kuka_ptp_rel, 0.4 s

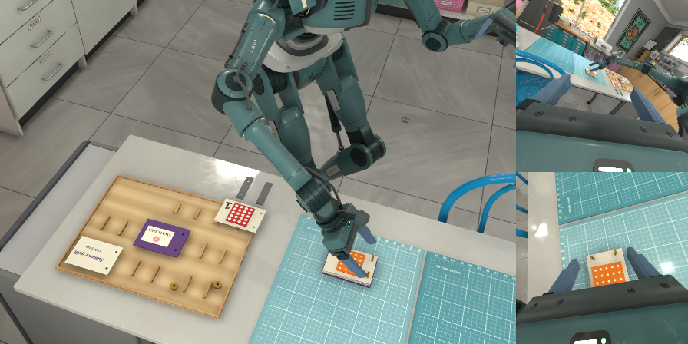R joints 73 63 -93 66 -60 37 -45, 604 -427 61, 56 33 -76, 50 -86 -1, 86. L joints 24 20 11 106 -80 88 -27, 464 168 287, 23 -97 -7, -92 -24 32, 110. Torso joints 340. Base. Camera 1007 -1080 1136, -52 43 -74, 63 77 0

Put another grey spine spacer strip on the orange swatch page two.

R: PTP_REL {A1 -2.88, A2 15.41, A3 0.11, A4 18.52, A5 -1.29, A6 -5.45, A7 0.99}
L: PTP_REL {A1 0.01, A2 0.00, A3 0.00, A4 -0.07, A5 0.02, A6 0.01, A7 -0.04}
